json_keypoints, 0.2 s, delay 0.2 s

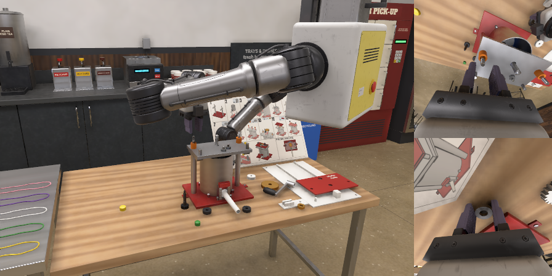R 449 -55 16, 0 0 -100, -95 -31 0, 33. L 432 175 281, -1 0 -100, -34 -94 0, 29. Base. Camera -325 1006 631, 61 -73 -33, -77 -64 1
{"right": {"points": [448.5, -55.3, 136.1, 474.2, -47.3, 16.2, 423.5, -63.5, 16.0]}, "left": {"points": [433.1, 174.7, 401.4, 424.0, 151.5, 281.5, 440.7, 197.5, 281.3]}, "base": [0.0, 0.0, 0.000]}

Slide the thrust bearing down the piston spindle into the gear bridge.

{"right": {"points": [448.4, -55.4, 137.0, 468.6, -49.1, 17.1, 428.8, -61.8, 17.0]}, "left": {"points": [435.2, 177.1, 402.4, 426.1, 154.1, 282.5, 442.7, 199.8, 282.3]}, "base": [-0.1, 0.0, 0.000]}
